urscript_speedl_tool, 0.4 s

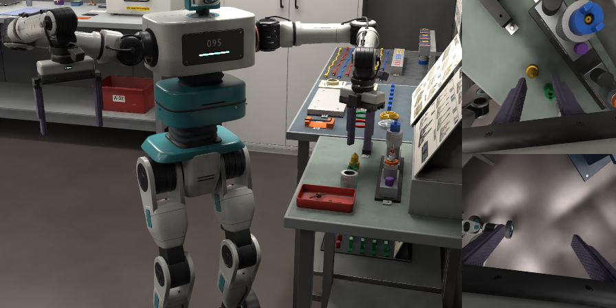R -401 525 1524, 0 100 0, -89 0 -45, 128. L 378 684 1801, 0 100 0, 69 0 -73, 48. Base. Camera 771, 0 37 93, 100 1 0

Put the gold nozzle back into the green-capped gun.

speedl(in_tool([0.000, 0.000, 0.000, 0.00, 0.00, 0.00]), a=5) # right
rq_move(0) # right
speedl(in_tool([0.010, -0.031, 0.027, 0.00, -0.01, 0.02]), a=5) # left
rq_move(159) # left
set_base([0.000, 0.000, 0.000])
